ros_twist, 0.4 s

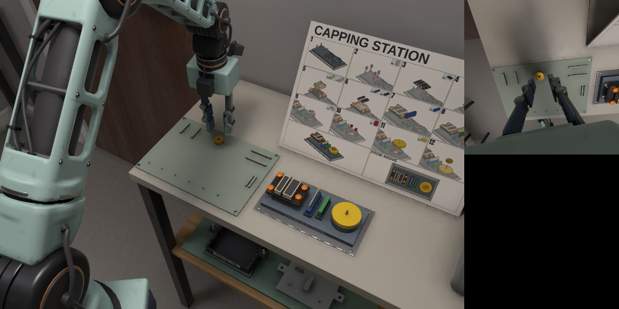R 534 -215 67, 0 1 -100, -44 -90 -1, 34. Base. Camera -205 -255 775, 67 1 -74, -5 -100 -6

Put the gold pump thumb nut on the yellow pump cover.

twist: {linear: {x: 0.011, y: 0.012, z: -0.045}, angular: {x: 0.00, y: -0.01, z: 0.04}}
gripper: {position: 0.034}
cmd_vel: {linear: {x: 0.000, y: 0.000}, angular: {z: 0.000}}
